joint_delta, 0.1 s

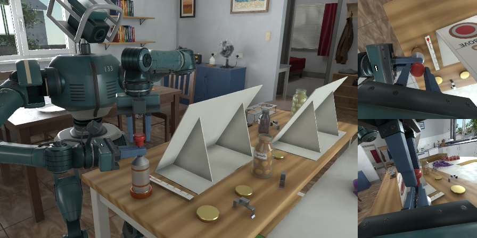R joints 64 34 -71 85 -31 41 -81, 524 26 139, 6 99 -10, 100 -6 0, 7. L joints 106 10 -94 67 -75 95 41, 525 23 180, 0 -1 -100, 27 96 -1, 34. Torso joints 343. Base. Camera 1181 -225 457, -83 47 -31, 49 87 1

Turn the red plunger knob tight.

R500499500498501501500494 L485499515497483511250466 B500500500
